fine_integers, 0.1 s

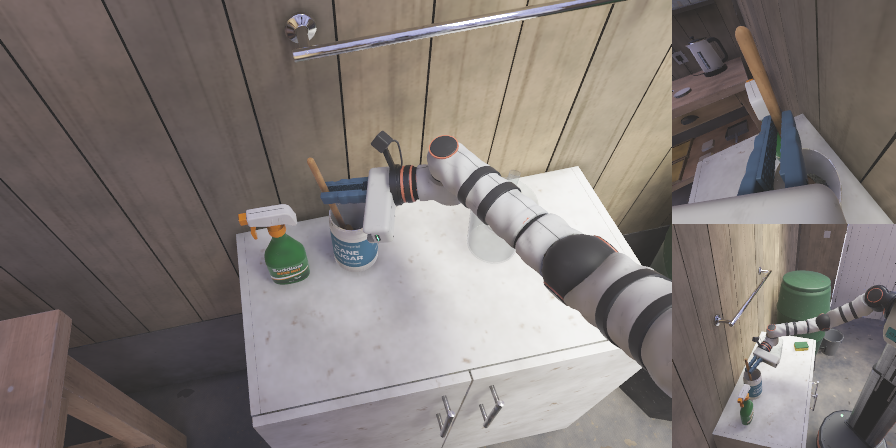R 618 -357 223, 88 43 -21, 45 -89 6, 10. Camera 252 61 900, 38 -44 -82, -82 -56 -8
61790,-35688,22263,-21905,-5829,-17943,1049

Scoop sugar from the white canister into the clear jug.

61436,-35950,20752,-22094,-6011,-17660,0
